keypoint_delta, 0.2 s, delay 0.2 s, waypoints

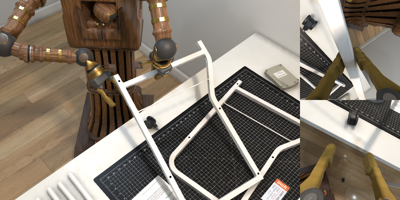R -120 1046 903, 61 68 -40, -55 -1 -84, 60. L 38 901 902, -10 91 39, -50 -39 78, 13. Camera 1878, 1 76 65, 100 -1 0

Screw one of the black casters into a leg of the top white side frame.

R573539463496503493492501496 L500498500508506491496496510
